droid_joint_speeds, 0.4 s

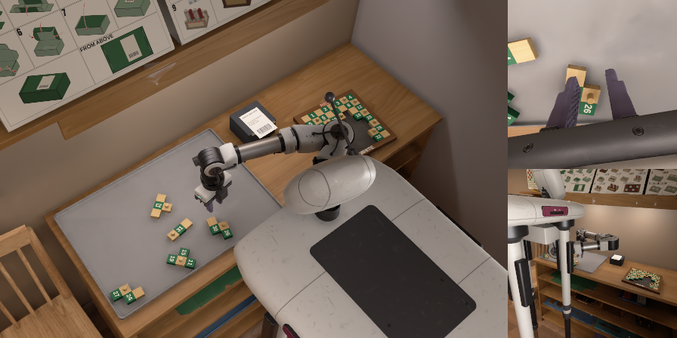R joints 66 98 -83 136 -79 90 61, 568 18 75, -1 -1 -100, 17 -98 1, 31. Torso joints 562. Base. Camera -209 531 1593, 44 -37 -82, -62 -78 3

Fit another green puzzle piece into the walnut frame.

[-0.73, 0.09, -0.08, -0.23, 0.02, -0.08, 0.91, 0.72, -0.004, 0.000, 0.000, 0.000]
